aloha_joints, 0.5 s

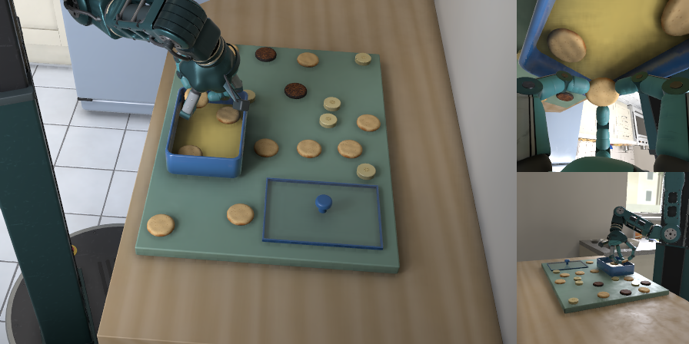R joints 67 -11 125 38 -109 144, 209 -124 981, -12 38 -92, -98 12 17, 37, tips 0 -28 137, 22 13 136, -23 14 137. Torso joints 836. Base. Camera -48 -1098 1829, 26 65 -72, 94 -33 4
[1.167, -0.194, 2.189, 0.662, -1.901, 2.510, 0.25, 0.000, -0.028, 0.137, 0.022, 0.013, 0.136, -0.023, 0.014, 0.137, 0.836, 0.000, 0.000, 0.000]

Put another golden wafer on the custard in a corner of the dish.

[1.167, -0.209, 2.107, 0.644, -1.824, 2.449, 0.15, 0.000, -0.024, 0.135, 0.019, 0.010, 0.134, -0.019, 0.011, 0.135, 0.836, 0.000, 0.000, 0.000]
